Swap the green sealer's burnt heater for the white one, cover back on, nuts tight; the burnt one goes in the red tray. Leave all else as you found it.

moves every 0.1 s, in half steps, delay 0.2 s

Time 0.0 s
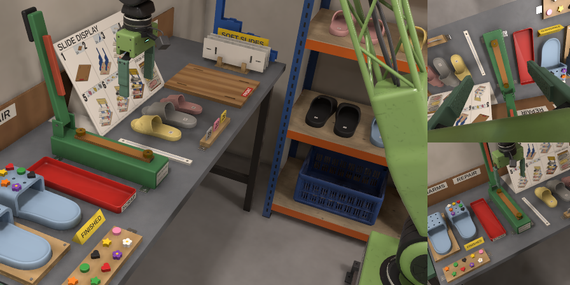C533 R464640526500600500462500408104e558527481

hold
R500494500
R500482500e500482500
R500470500e500468500
R500470500e499466502
R500482500e499480502
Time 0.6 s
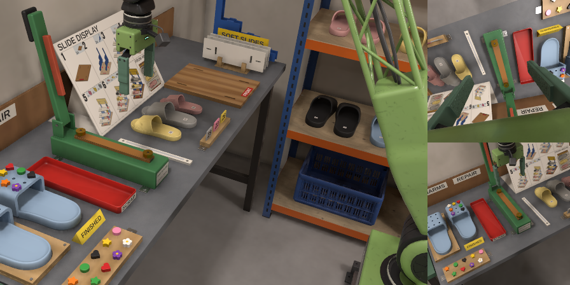C533 R464638526500600500462500408104e558525481

hold
hold
R500502500500502500460
R501510498500518500460
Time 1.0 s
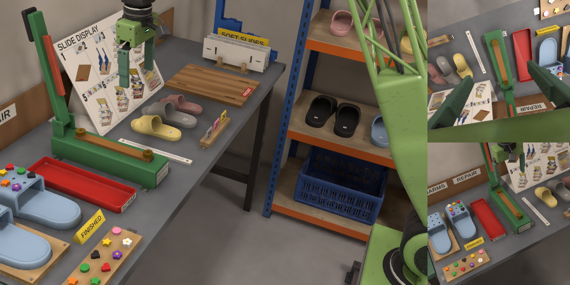C533 R464634526500600500462500408104e558520481

R503522500500536500460
R504532501500554500460
R507538500500566500466
R508542499500570500500
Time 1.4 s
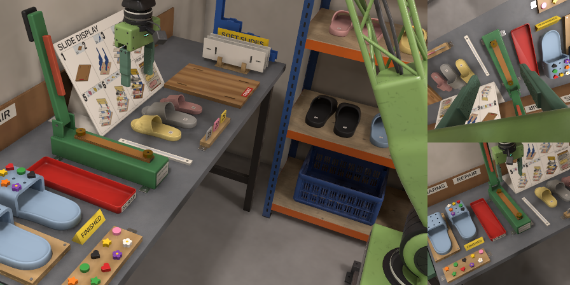C533 R464638526500600500445500416069e557521481

R507544498500572500500
R507544498500572500500
R507542498500572500500
R508542499500572500500
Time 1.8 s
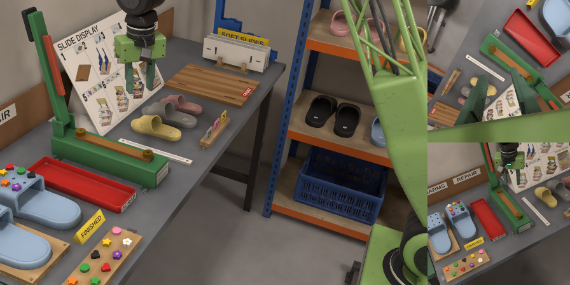C533 R466647526500600500411500455042e555522482

R507542500500572500500
R507542500500572500500
R506542499500572500500
R507542498500572500500
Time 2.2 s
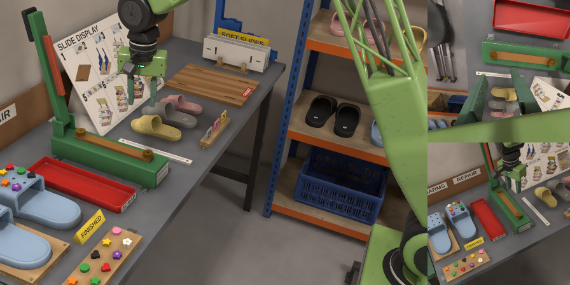C533 R468656526500600500400500507042e552524484

R508544499500572500500
R508542499500572500500
R507542500500572500500
R506542499500572500500
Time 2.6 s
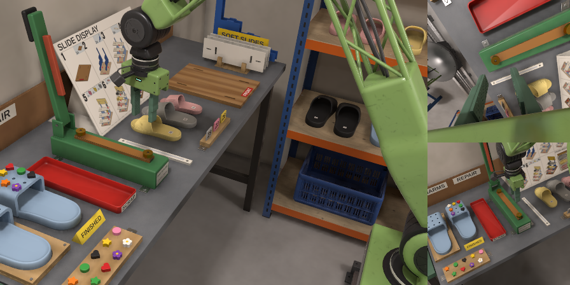C533 R469666525500600500422500563042e548527487

R507542498500572500500
R507542498502572501500
R508542499502572501500
R507542500500570500500
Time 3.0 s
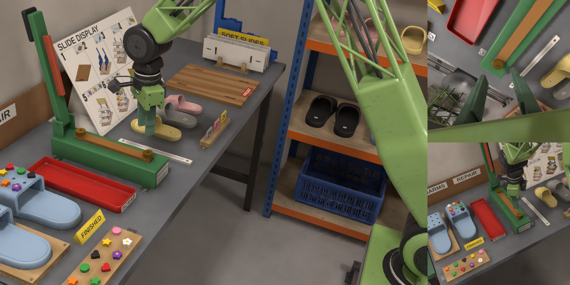C533 R471674525500600500459500591042e545530488

R507540500500566500500
R506532499500554500500
R504520498500538500500
R503510500500518500500
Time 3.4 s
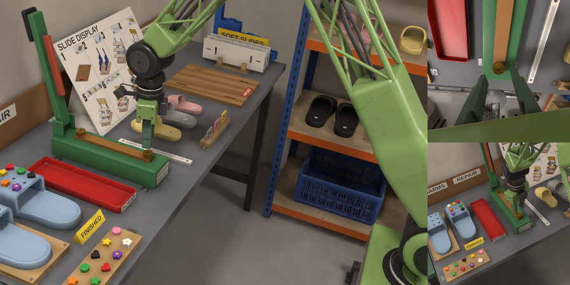C533 R472684525500600500512500599042e541533491

R500504500500506500500
hold
hold
R499518502500498500494
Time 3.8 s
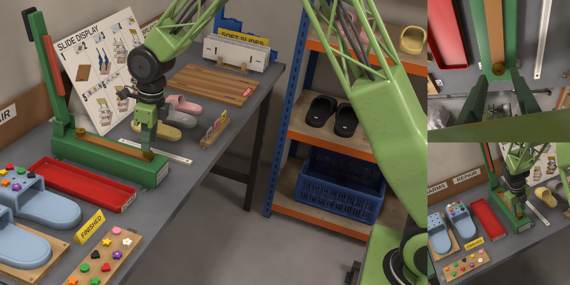C533 R473685525500600500521500598042e540534491

R496538502
R496546502
R500534500
R500518500
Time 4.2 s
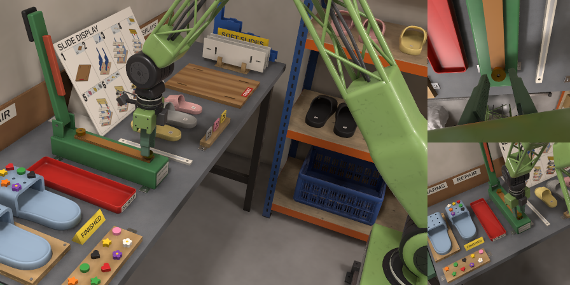C533 R472691525500600500520500598036e537536492

hold
R500500500
R500500500500500500487
hold
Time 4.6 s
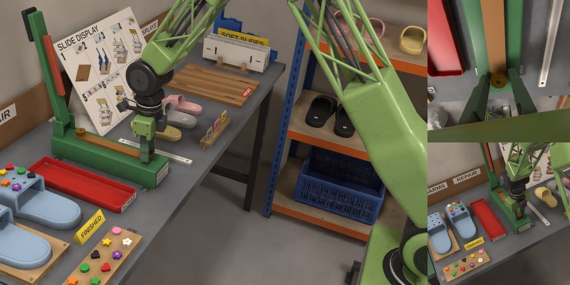C533 R472694525500600500520500598036e535539494

hold
hold
hold
hold
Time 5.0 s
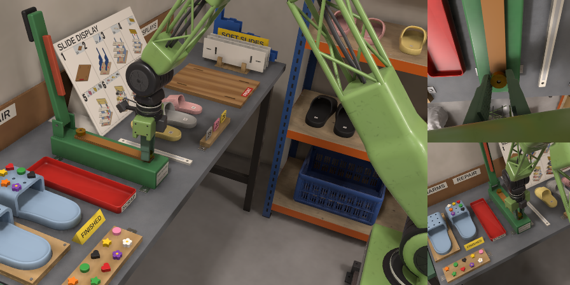C533 R472694525500600500520500598026e535539494

R500498500500466500490
R500498500500432500490
R500500500500420500490
R500500500500418500490
R500500500500418500490
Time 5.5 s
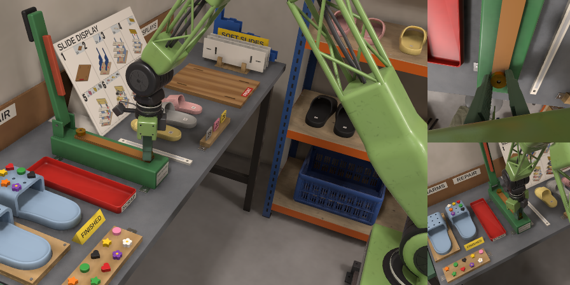C533 R472694525500600500488500599024e535539494

R500500500500418500490
R499498502500418500500
R499498502500418500500
R499498502500418500500
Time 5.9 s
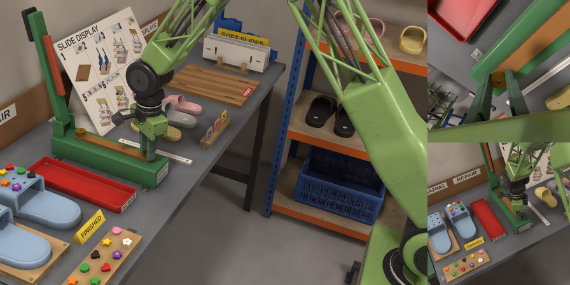C533 R472694525500600500428500570024e535539494

R499498502500418500500
R499498502500418500500
R499498502500418500500
R499498502500418500500
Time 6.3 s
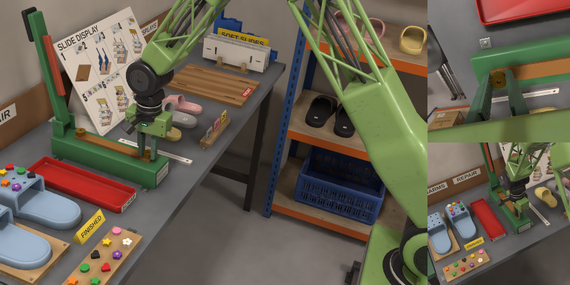C533 R472694525500600500403500523024e535539494

R499498502500418500500
R498498503500418500500
R498498503500418500500
R498498503500418500500
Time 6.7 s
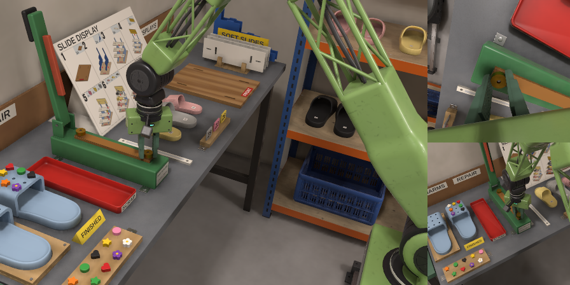C533 R472694525500600500407500463024e535538494

R498500503500418500500
R496500502500418500500
R496500502500418500500
R496500502500418500500
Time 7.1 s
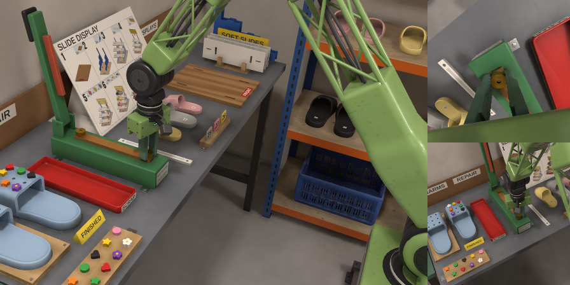C533 R472694525500600500445500417024e535538494

R496498502500418500500
R496498502500418500500
R496498502500418500500
R497498500500418500500
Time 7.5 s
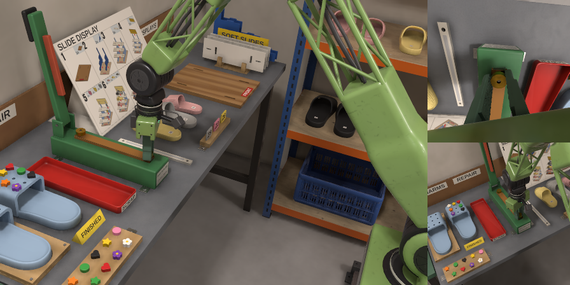C533 R472694525500600500502500400024e535539494

R497500500500418500500
R497500500500420500500
R497500500500420500500
R497500500499418502500
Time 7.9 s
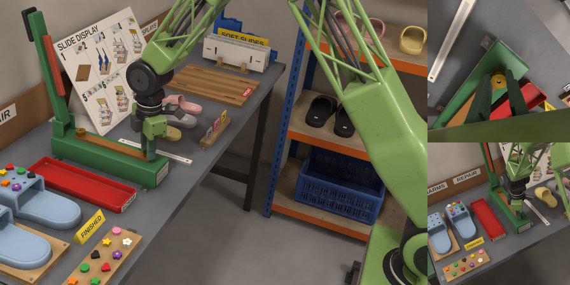C533 R472694525500600500559500419024e535539494

R497498500499418502500
R497498500500418500500
R498498499500418500500
R498498499500418500500
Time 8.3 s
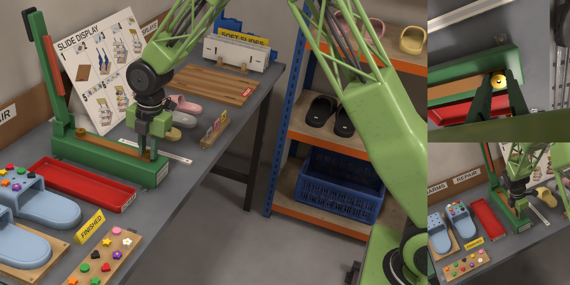C533 R472694525500600500594500467024e535539494

R498498499500418500500
R498500499500418500500
R498500499500418500500
R498500499500418500500
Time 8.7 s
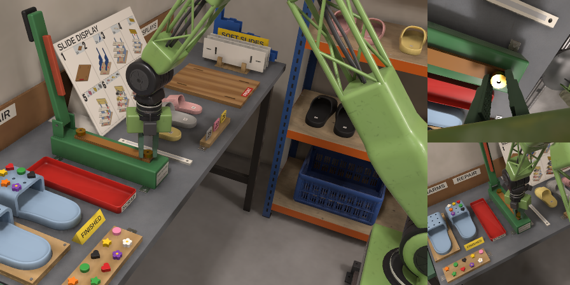C533 R472694525500600500596500527024e535539494

R498498499500428500500
R500500500500458500500
hold
hold
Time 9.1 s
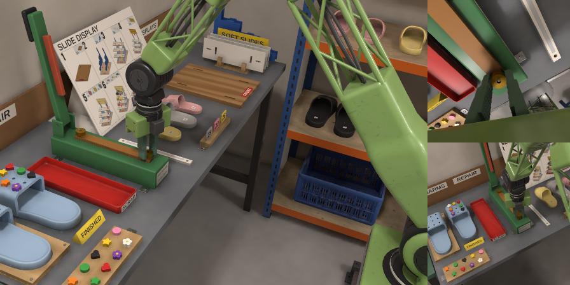C533 R472694525500600500567500574024e535539494

R500500500500534500510
R500500500500568500500
R500500500500582500500
R500500500500582500500
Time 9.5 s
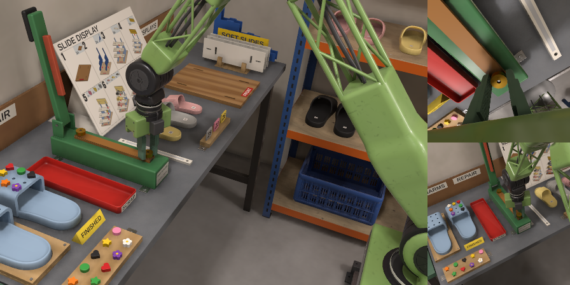C533 R472694525500600500578500563032e535539494

R500500500500582500500
R500500500500584500500
R500500500500584500500
R500500500500582500500
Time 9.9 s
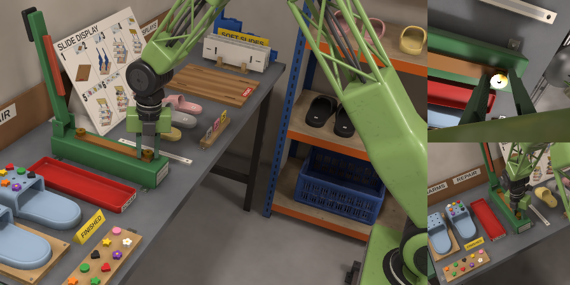C533 R472694525500600500600500498034e535539494

R500500500500582500500
R500500500500582500500
R500500500500582500500
R500500500500582500500
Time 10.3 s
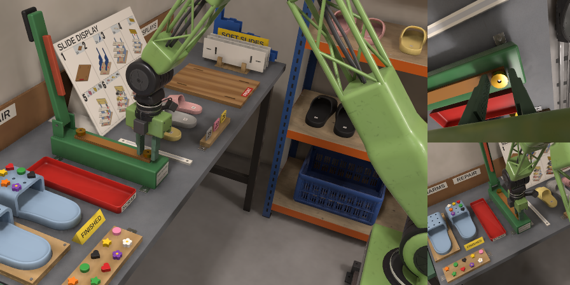C533 R472694525500600500585500447034e535539494

R500498500500582500500
R500498500500582500500
R500500500500582500500
R500502500500582500500
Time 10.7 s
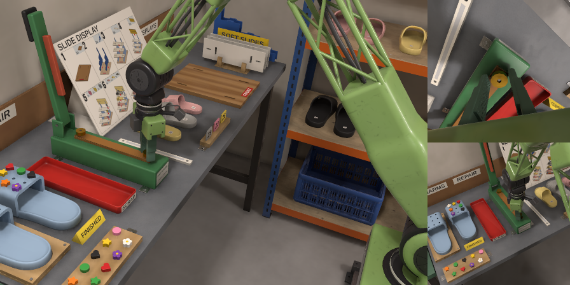C533 R472694525500600500540500408034e535538494

R500500500500582500500
R500500500500582500500
R500500500500584500500
R500500500500584500500
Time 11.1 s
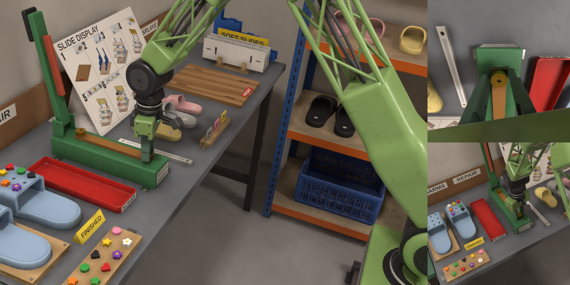C533 R472694525500600500480500402034e535538494

R500500500500582500500
R500500500500582500500
R500500500500582500500
R500500500500582500500
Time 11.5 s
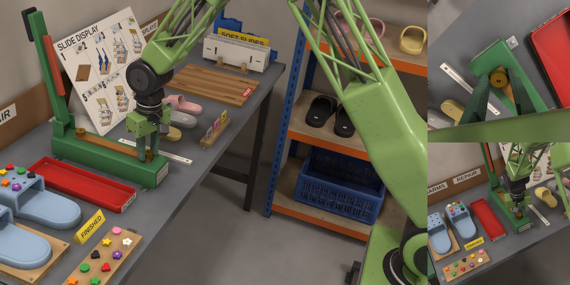C533 R472694525500600500427500432034e535539494

R500500500500582500500
R500500500500582500500
R500500500500582500500
R500500500500582500500
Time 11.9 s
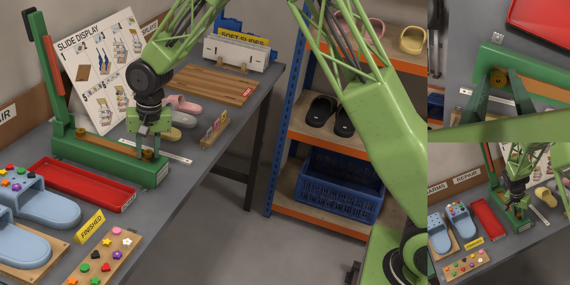C533 R472694525500600500401500487034e535539494

R500500500500582500500
R500500500500582500500
R500500500500578500483
R500500500500528500500
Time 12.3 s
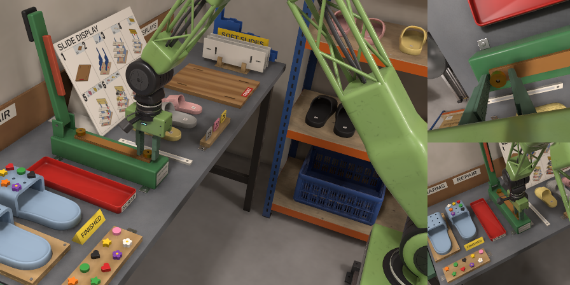C533 R472694525500600500415500553034e535539494

R500498500500464500500
R497498500502426501500
R497498500502416501500
R497498500500414500500
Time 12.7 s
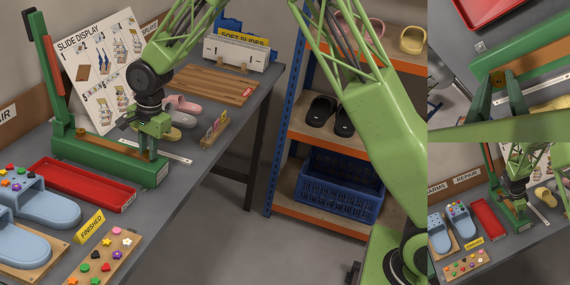C533 R472694525500600500414500550024e535539494

R497498500500416500490
R497498500500416500500
R499498502500416500500
R499498502500416500500
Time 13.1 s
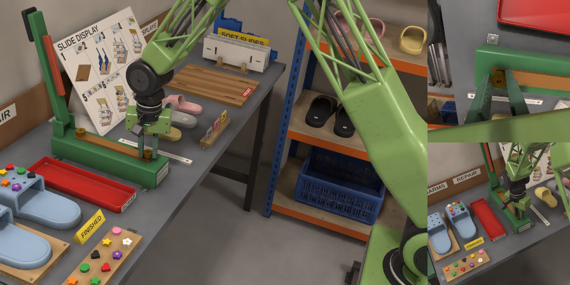C533 R472694525500600500401500484024e535538494

R497498500500414500500
R498498499500414500500
R499498502500416500500
R499498502500416500500
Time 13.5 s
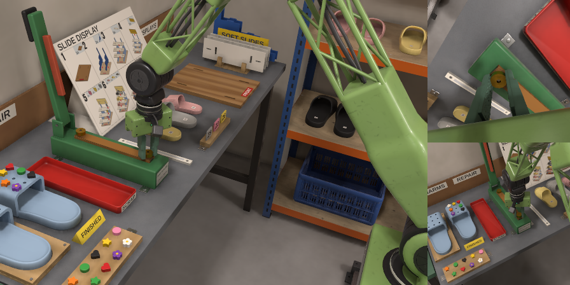C533 R472694525500600500424500435024e535538494

R499498502500416500500
R500498500500416500500
R499498502500416500500
R499498502500418500500
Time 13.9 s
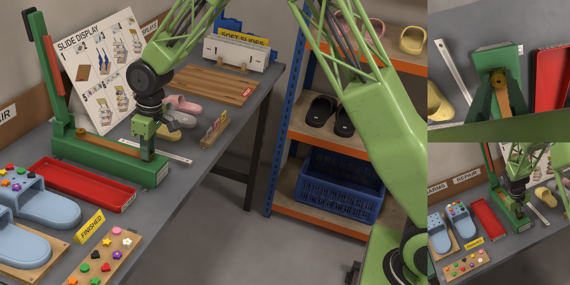C533 R472694525500600500476500403024e535538494

R499498502500418500500
R499498502500418500500
R499498502500416500500
R499498502500416500500
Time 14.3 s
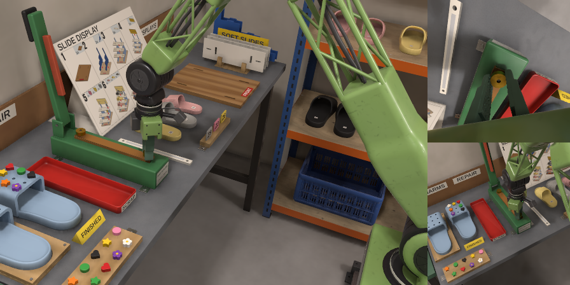C533 R472694525500600500536500407024e535538494

R499498502500418500500
R499498502500418500500
R499498502500418500500
R499498502500416500500
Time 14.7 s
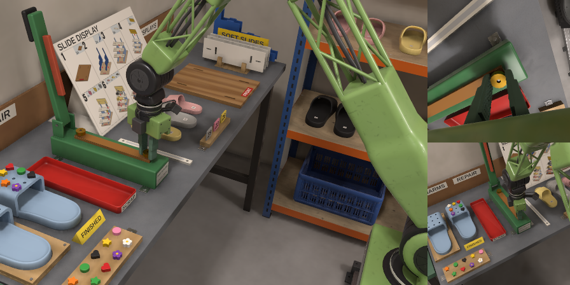C533 R472694525500600500583500444024e535538494

R499498502500416500500
R499498502500418500500
R499498502500418500500
R499498502500418500500
